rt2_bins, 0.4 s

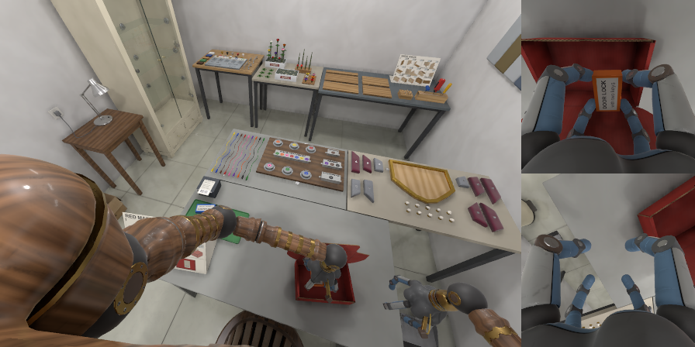R 423 -452 178, 4 13 -99, 86 49 10, 90, tips 0 -55 179, 54 0 178, 0 55 179, -54 0 179. L 417 -131 123, 0 0 -100, -88 47 0, 70, tips 0 44 178, 47 -1 178, 1 -45 178, -45 0 178. Base. Camera 107 23 1131, 60 24 -76, 36 -93 0

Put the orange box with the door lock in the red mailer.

0 128 128 128 128 128 128 138 128 128 128 128 128 128 128 128 128 128 128 128 128 129 78 128 128 128 184 128 128 128 128 128 128 128 128 128 128 128 128 128 128 128
